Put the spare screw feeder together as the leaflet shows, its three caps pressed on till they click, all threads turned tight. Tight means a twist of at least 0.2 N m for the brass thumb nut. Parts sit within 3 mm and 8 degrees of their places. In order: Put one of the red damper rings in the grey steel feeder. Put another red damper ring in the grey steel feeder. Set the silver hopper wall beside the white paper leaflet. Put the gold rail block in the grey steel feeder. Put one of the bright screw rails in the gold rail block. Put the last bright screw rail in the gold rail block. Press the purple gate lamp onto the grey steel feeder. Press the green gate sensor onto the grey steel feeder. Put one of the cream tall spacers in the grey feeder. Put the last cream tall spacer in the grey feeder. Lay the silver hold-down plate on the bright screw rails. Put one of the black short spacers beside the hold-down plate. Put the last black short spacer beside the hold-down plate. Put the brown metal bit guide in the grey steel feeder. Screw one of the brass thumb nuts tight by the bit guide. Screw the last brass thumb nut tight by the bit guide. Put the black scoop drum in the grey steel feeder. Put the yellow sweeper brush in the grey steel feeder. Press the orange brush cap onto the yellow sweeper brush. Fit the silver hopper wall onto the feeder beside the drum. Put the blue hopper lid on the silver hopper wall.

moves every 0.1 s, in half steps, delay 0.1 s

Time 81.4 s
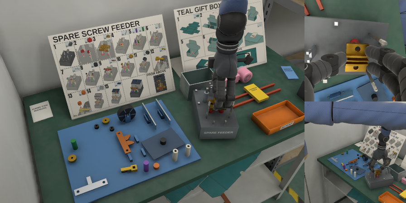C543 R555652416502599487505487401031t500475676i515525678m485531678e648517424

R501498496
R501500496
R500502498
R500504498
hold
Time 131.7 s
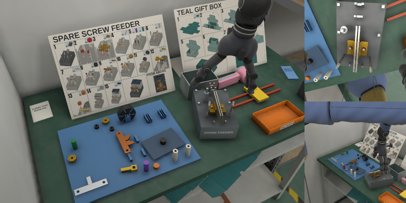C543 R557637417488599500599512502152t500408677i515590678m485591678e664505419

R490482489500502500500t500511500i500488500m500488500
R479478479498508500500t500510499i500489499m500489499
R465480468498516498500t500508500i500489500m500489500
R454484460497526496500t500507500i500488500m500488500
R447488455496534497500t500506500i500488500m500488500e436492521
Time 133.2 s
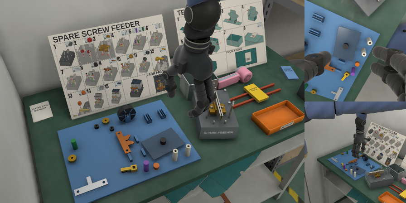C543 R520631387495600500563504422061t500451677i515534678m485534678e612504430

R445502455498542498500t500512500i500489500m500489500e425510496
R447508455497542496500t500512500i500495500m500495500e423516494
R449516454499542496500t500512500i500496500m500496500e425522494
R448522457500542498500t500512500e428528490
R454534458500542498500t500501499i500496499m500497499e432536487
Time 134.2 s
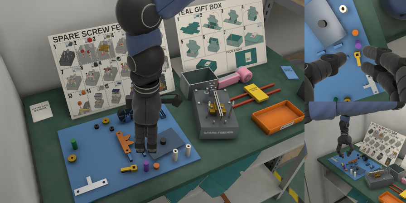C543 R495649367500600500492500400019t500477676i515519677m485519677e574521424

R495544493t500498501
R499530496
R501516496
hold
hold
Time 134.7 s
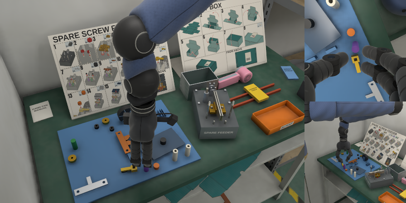C543 R494659366499600500490500401021t500477676i515521678m485521678e573526422

R498506500
R496516501
R498524500
R498526498
R499526496
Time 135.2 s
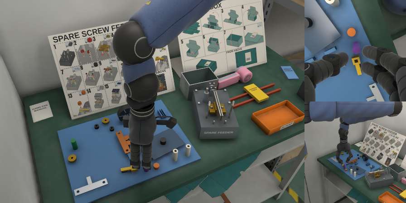C543 R494664366500600500490500401021t500477676i515521678m485521678e572530422

R499522496502500500500
R499516496
R500510498
hold
hold
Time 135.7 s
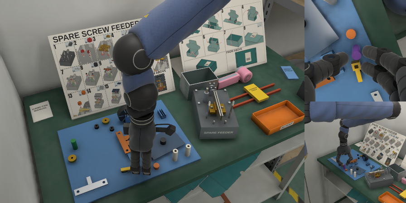C543 R494669366500600501490501401021t500477676i515521678m485521678e571533421

hold
Rt500504500i500496500m500496500
hold
R502496498t500504500i500496500m500496500
Rt500504500i500496500m500496500
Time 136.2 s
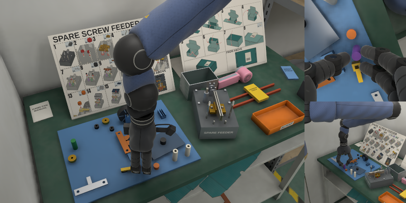C543 R494669366500600501490501401014t500481676i515517678m485517678e571533421

Rt500504500i500496500m500496500
R499498496t500504500i500496500m500496500
Rt500499500i500501500m500496500
Rm500496500
Rm500496501
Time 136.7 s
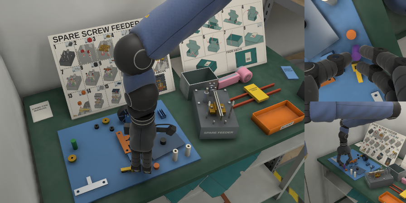C543 R494669366500600501490501401009t500483677i515517678m485512678e571533421

Rm500496500
Rt500502499i500498499m500499499
Rt500507498i500494498m500497498
Rt500511496i500491497m500494497
Rt500511496i500491497m500494497
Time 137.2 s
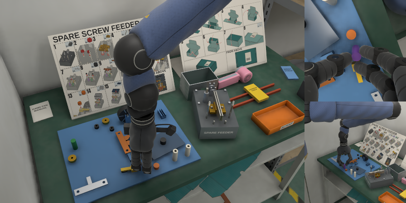C543 R494669366500600501490501401003t500486675i515516678m485506676e571533421

R500490498i500490497m500495498
R500478498t500507497i500489496
R500462498t500503499i500491497m500501501e503474506
R499446496t500501500i500493498m500504502e503462508
R502430498
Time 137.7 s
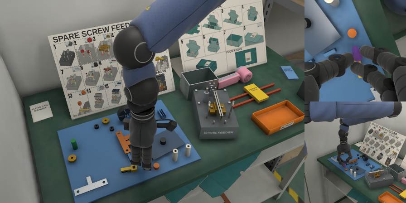C543 R494661366499600501490501401002t500486676i515516678m485504676e572527422

R506418501500502498500m500502501
R517410508500504500500t500504498i500492497m500499500
R528404516t500505498m500498499e549438518
R544410524500502500500t500507498i500491497m500497499e563440518
R559422534500504500500t500507497i500490496m500497499
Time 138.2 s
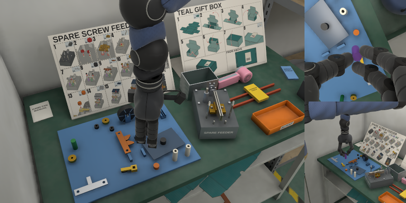C543 R500637370498600501488501401002t500486676i515516678m485504676e583512426

R572440543500504500500t500508497i500489496m500497499
R583458547500504500500e613472513
R588474551502504500500t500508496i500487495m500498499e618482508
R590488552502504500500t500507498i500489496m500499500e619494502
R590496552t500508497i500488496
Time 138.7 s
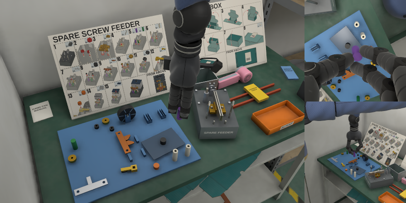C543 R523627384497600502484502401000t500487676i515516678m485502675e614505429

R588498555500504500500t500506498
R590508550t500503499i500491497m500502501e623506485
R590514550t500502499i500492497m500503501e618504480
R572532541502500500500e590516482
R541558523
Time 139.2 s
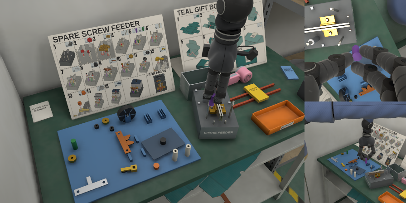C543 R547632399496600502482501402002t500485676i515516678m485504676e645507426

R515568508
R502564502t500504499e496528501
R500552498t500506498i500492497m500499500e494522501
R501538496t500507497i500491497m500498499e502520500
R503522496t500508497i500490496m500497499e508514499
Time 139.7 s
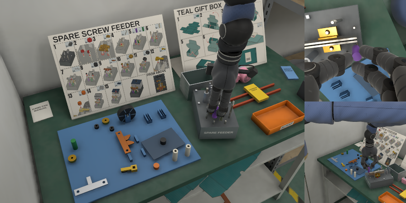C543 R549648401497600502482502402002t500486676i515516678m485504676e644514426

Rt500506498m500499500
Rt500503499i500493497m500502500
Rm500502501
R497498496
R498498498498502500500
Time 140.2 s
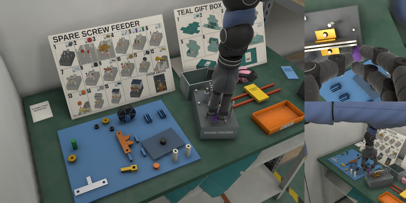C543 R549649401497600503482502402002t500486676i515516678m485505677e644515426

R500498498494502499500
R500500500492500499500
R500500500492500499500
R500500498494500499500
hold
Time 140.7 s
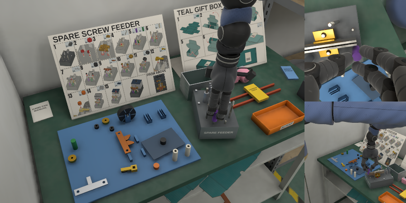C543 R549650401497600496481496402002t500485676i515516678m485505677e645515425

R497500496
hold
R500502498
R502506498
hold
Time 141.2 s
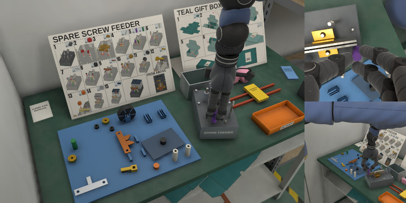C543 R549651401498600496482495402002t500485676i515516678m485505677e644516426

R499500496
hold
hold
hold
R500502498t500506498i500491497m500498499
R500506498t500508496i500489496m500497498
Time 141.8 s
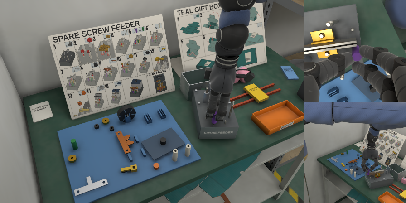C543 R549652401498600496482496402002t500485676i515516678m485505677e644516426

R500508498m500497498
R500504498t500508497i500488496
R500502498
R499502496
R499504496
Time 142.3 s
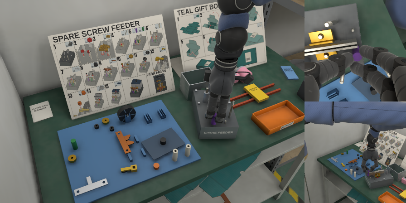C543 R549654401498600496482495402000t500486676i515515678m485502675e643517426

R500506498t500509496i500487495m500498499
R500508498t500511495i500486494m500496498
R501510496t500513495i500484494m500495498
R501512496t500515494i500482493m500494498
R500512498t500516493i500480492m500493497
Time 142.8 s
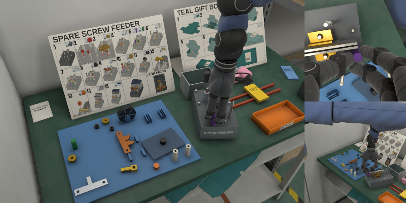C543 R549655401498600496482496402000t500487675i515516678m485500674e643518426

R499512496t500520491m500492496
R499510496500500500500
Ri500480493
Rt500519491
hold
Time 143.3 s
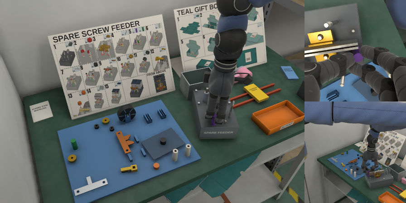C543 R549655401498600495481495402000t500489675i515516678m485499674e643518426

R499506494
R499500494
R499496496
R499492496
hold
R499494494
